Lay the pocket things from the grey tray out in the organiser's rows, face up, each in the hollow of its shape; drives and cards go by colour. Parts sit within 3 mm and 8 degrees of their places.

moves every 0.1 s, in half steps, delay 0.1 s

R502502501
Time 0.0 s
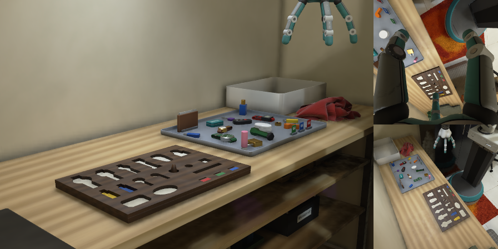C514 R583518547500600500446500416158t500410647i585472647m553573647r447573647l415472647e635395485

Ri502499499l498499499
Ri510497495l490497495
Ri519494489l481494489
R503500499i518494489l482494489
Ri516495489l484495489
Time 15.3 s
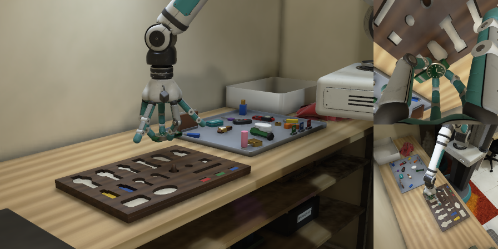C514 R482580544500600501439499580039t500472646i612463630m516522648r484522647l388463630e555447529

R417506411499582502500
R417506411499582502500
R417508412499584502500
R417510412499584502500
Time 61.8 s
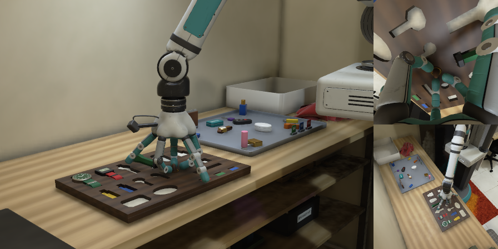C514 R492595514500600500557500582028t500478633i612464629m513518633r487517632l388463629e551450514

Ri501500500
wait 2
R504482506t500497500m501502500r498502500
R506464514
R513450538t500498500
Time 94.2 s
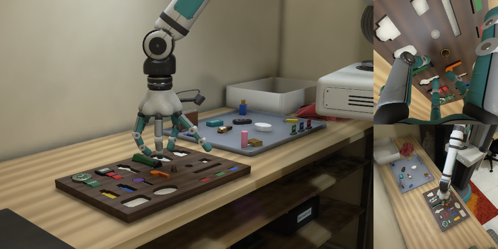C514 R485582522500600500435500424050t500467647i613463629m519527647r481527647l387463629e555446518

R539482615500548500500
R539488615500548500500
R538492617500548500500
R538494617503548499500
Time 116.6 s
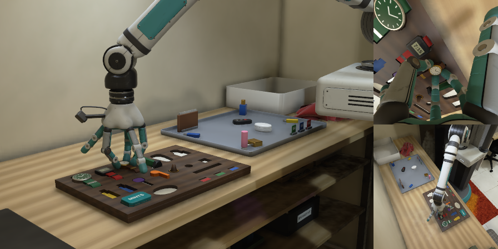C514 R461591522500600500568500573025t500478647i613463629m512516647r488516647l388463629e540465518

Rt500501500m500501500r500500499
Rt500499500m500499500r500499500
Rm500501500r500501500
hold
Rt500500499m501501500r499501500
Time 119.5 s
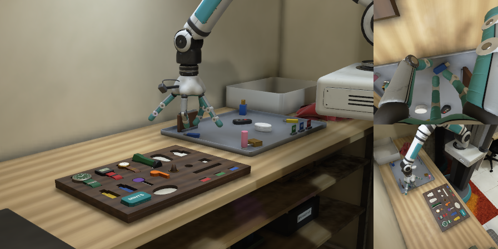C514 R503587603500600499530500595032t500476646i613463629m514519646r486519646l393465635e561455556

R515524526
R507518511
hold
hold
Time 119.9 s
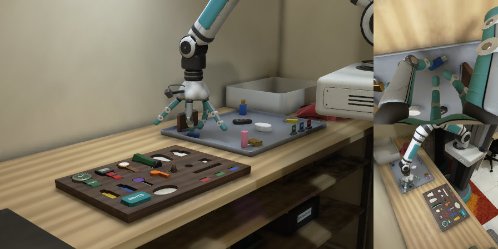C514 R506591608500600500527500596032t500476646i613463629m514519646r486519646l393465635e562458561

hold
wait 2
R501502498
hold
hold
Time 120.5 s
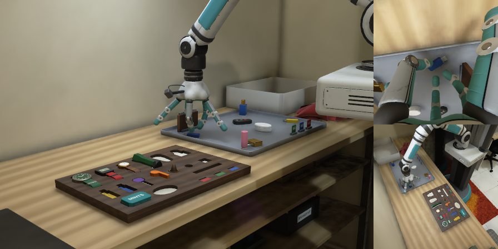C514 R506591608500600500527500596032t500476646i613463629m514519646r486519646l393465635e562458561

hold
R500504500
R500508500
R500510500
R503510499
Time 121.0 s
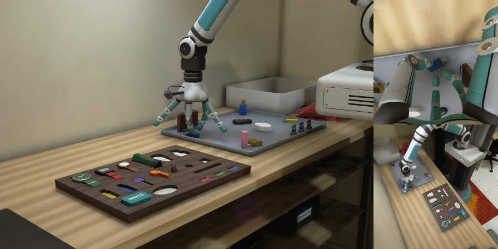C514 R505592608500600500527500596032t500476646i613463629m514519646r486519646l393465635e561459561

R503512499
R503512499
R502512501
R502510501
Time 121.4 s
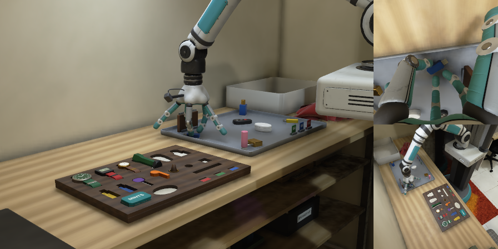C514 R506594607500600500527500596032t500476646i613463629m514519646r486519646l393465635e561460561

R502508501
hold
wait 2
Rt500507500m496495500r504495500
hold
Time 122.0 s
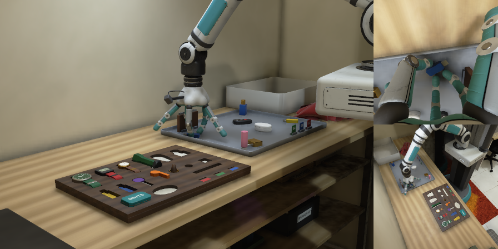C514 R506595608500600500527500596032t500476646i613463629m514519646r486519646l393465635e560461562

Rm496495500r504495500
Rm497497500r502496500
Rt500504500m497495500r503495500
Rt500505499m496494499r504493498
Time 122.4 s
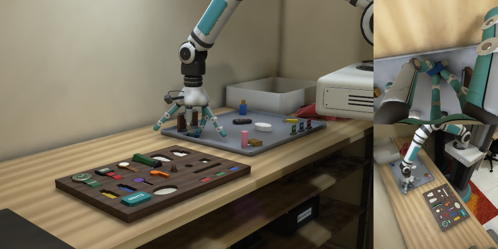C514 R506595608500600500527500596021t500482647i613463629m511515647r489515647l393465635e560461562

Rt500507499m496493498r504492497
Rt500508497m495492496r505491495
Rt500510496m495492495r504492495
Rt500511494m497493496r503493496
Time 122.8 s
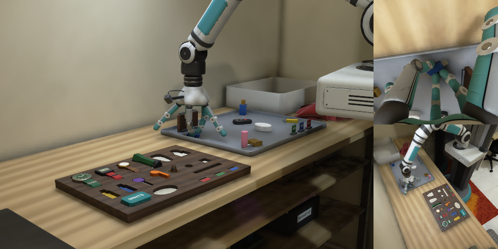C514 R506595608500600500527500596018t500482648i613463629m509514648r490514648l393465635e560461562

hold
R503504499
R503500499
R500486494
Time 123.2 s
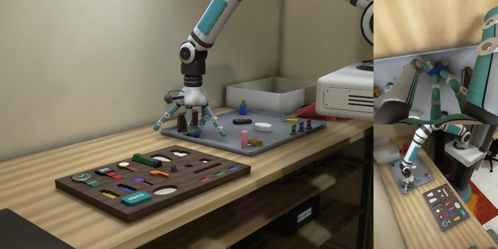C514 R506595607500600500527500596018t500483648i613463629m510514648r490514648l393465635e560461562

R497468484
R487456456500504500500
R480456426500510500500
R472464403500512500500
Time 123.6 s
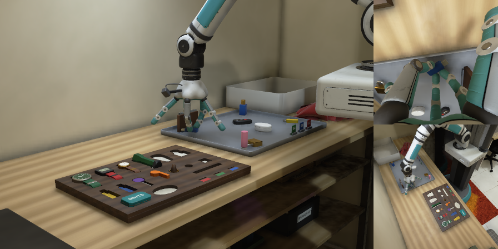C514 R503588601500600500529500596018t500483648i613463629m510514648r490514648l393465635e561456558

R468474389498514499500
R464484382498514499500
R464492382500514500500
R464498382500514500500
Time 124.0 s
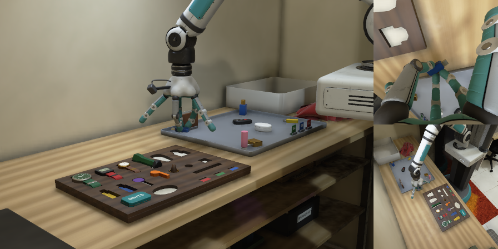C514 R496583577500600500539500592018t500483648i613463629m510514648r490514648l393465635e560449545

R464500382497514501500
R466502382497514501500
R466500382499514502500
R464500382500514500500
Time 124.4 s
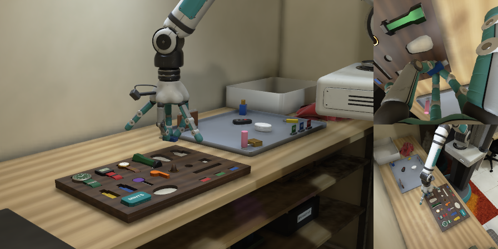C514 R488583551500600500549500587018t500483648i613463629m510514648r490514648l393465635e556448533

R464502382498514499500
R464504382497514501500
R466506382499514502500
R466506382499514502500
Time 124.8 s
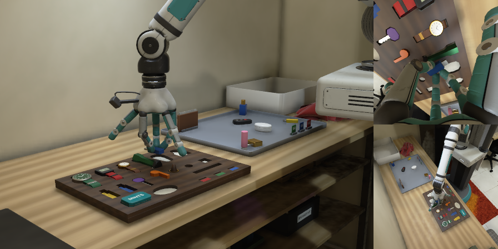C514 R479583525500600500558500582018t500483648i613463629m510514648r490514648l393465635e552449521

R466508382498514499500
R468510389498512499500
R470514398499512502500
R475514414499510502500
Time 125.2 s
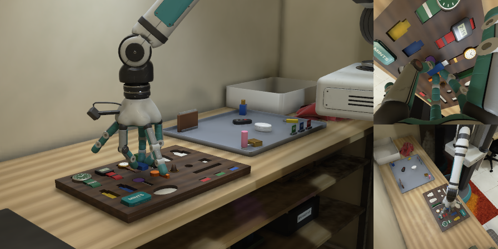C514 R472585500501600500565499576018t500483648i613463629m510514648r490514648l393465635e547454509

R482516431497508501500
R489516456497506501500
R495516477
R499512491
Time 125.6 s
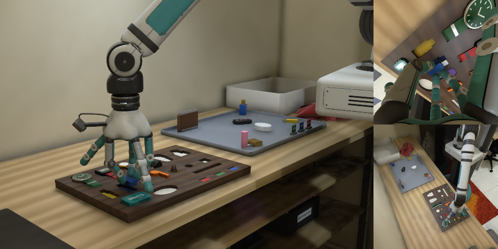C514 R468589487500600500570500572018t500483648i613463629m510514648r490514648l393465635e544460501

hold
R502500501
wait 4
R504500501
hold
hold
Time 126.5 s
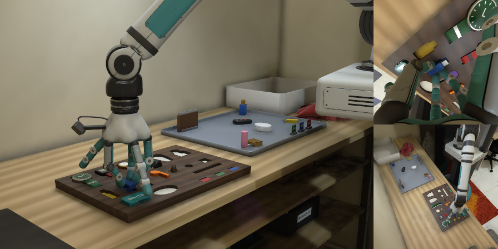C514 R468590487500600500570500572018t500483648i613463629m510514648r490514648l393465634e544461501

hold
R501500503
hold
R503502503
R504506501
R502510501
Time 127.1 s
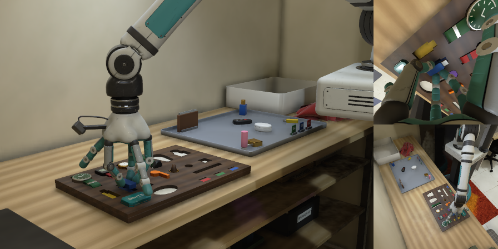C514 R468590487500600500570500572018t500483648i613463629m510514648r490514648l393465634e544461501

R502510501
R502508501
hold
R502500501
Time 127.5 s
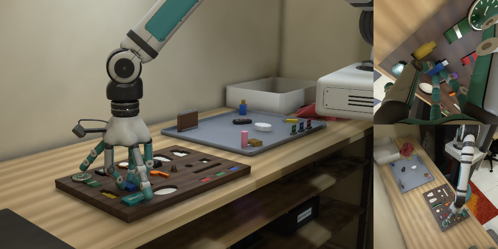C514 R468591487500600500570500572018t500483648i613463629m509514648r490514648l393465634e543462501

Rt500501498m500498498r500498498l498499499
Rt500502497m501498498
Rt500503496m502498498
Rt500506495m501497497r501496497
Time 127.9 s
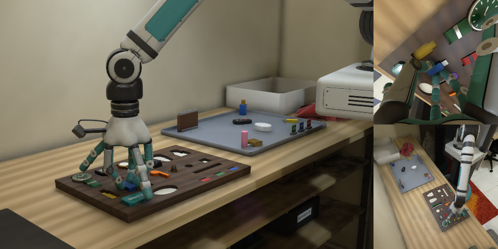C514 R467591487500600500570500572020t500482647i613463629m510514647r490514647l392464633e543462501

Rt500508496m500496498r501495497
Rm499495499r501495498
Rt500503500m500498500r500498500
Rt500499500m500500501r500500501
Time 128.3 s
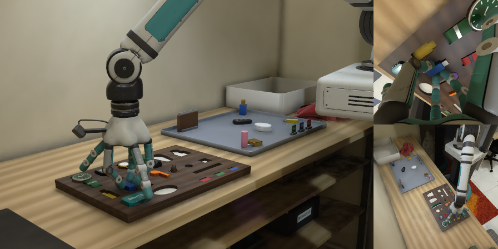C514 R467591487500600500570500572019t500483646i613463629m511514647r490514646l392464633e543462501

Rm501501500
Rt500499499r499501499
Rt500499499m501501499r499501499
Rt500498500m502502500r498502500
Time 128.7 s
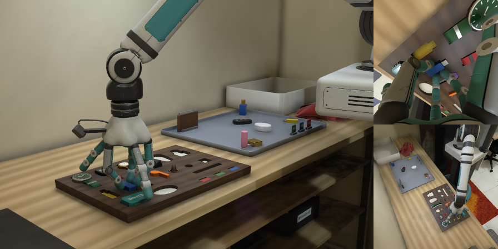C514 R467591487500600500570500572022t500480646i613463629m511515647r490515647l392464633e543462501

Rt500496500m502503500r497503500
Rm502503500r497504500l498500499
Rt500500501m500501500r499501500l497500498
R506488502l497500497
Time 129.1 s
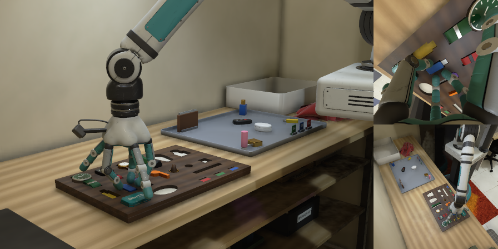C514 R467591487500600500570500572029t500477646i613463629m513518646r487518646l390464632e543462501

R510470507
R524452524l499499498
R542446547l496499496
R560450568l496499496
